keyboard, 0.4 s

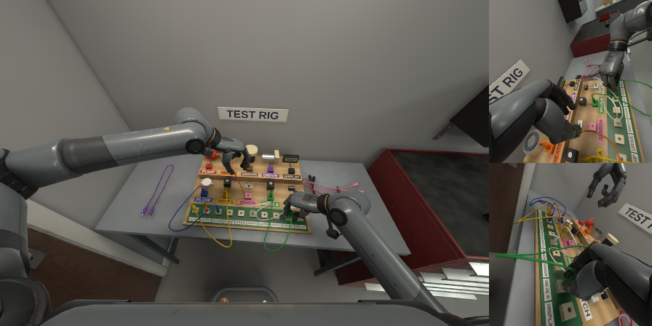R 174 588 264, -16 99 1, -77 -13 62, 1, tips 17 37 123, 24 57 126, 6 53 125, -14 43 56. L -23 441 363, 11 98 -18, -86 0 -51, 30, tips 17 -24 123, 26 -70 124, 6 -70 125, -13 -40 66. Base. Head 0 49. Camera 645, 0 75 66, 100 0 0

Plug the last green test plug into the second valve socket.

R> r3 w1 z22 thumb -2 -30 8 index 2 22 4 middle 0 23 5 ring 0 -2 8 L> d1 r6 w5 k1 q1 z7 thumb 0 1 0
